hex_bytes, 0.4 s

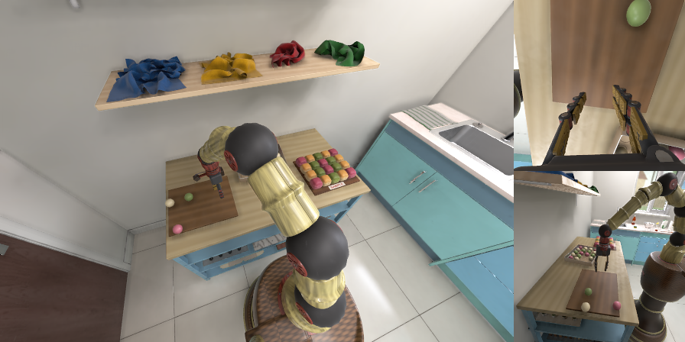R -202 792 510, 1 100 0, -48 1 88, 56. Base. Camera 1742, 0 77 64, 100 0 0

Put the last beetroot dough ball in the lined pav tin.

CB86A18027F980DB17929800800800
